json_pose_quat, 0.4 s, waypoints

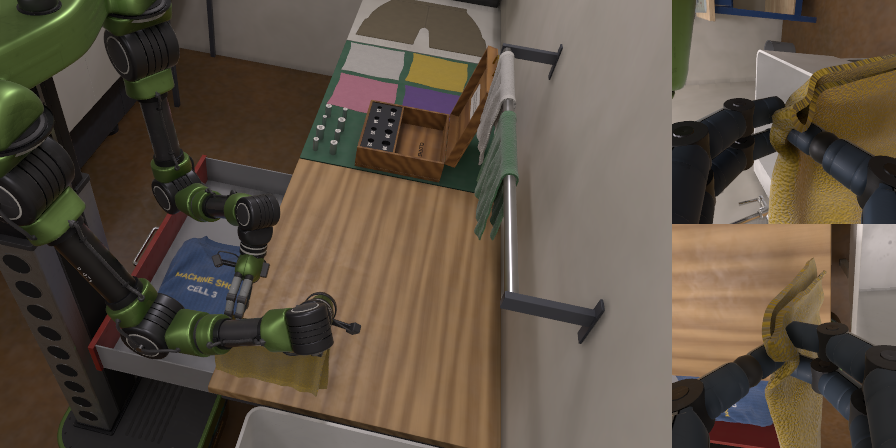R 578 -142 1088, 0 21 -98, -1 -98 -21, 0, tips 0 -7 142, 12 9 144, -12 6 146. L 396 -138 1087, -1 -88 -47, 0 47 -88, 0, tips 0 9 142, 12 -8 145, -12 -7 145. Base. Camera 665 -817 2128, -8 70 -71, 98 20 9
{"right": {"position": [0.578, -0.142, 1.088], "rotation": [0.104, -0.995, 0.005, 0.001], "gripper": 0.000, "thumb": [0.000, -0.007, 0.142], "index": [0.012, 0.009, 0.144], "middle": [-0.012, 0.006, 0.146]}, "left": {"position": [0.396, -0.138, 1.087], "rotation": [0.003, -0.002, -0.859, 0.513], "gripper": 0.000, "thumb": [0.000, 0.009, 0.142], "index": [0.012, -0.008, 0.145], "middle": [-0.012, -0.007, 0.145]}, "base": [0.000, 0.000, 0.000]}

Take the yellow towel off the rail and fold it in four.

{"right": {"position": [0.579, -0.144, 1.087], "rotation": [0.106, -0.994, 0.005, 0.002], "thumb": [0.000, 0.009, 0.133], "index": [0.012, -0.001, 0.140], "middle": [-0.012, -0.012, 0.137]}, "left": {"position": [0.398, -0.140, 1.086], "rotation": [0.001, -0.003, -0.858, 0.514], "thumb": [0.000, -0.006, 0.133], "index": [0.012, 0.008, 0.137], "middle": [-0.012, 0.007, 0.138]}, "base": [-0.029, 0.039, -0.006]}
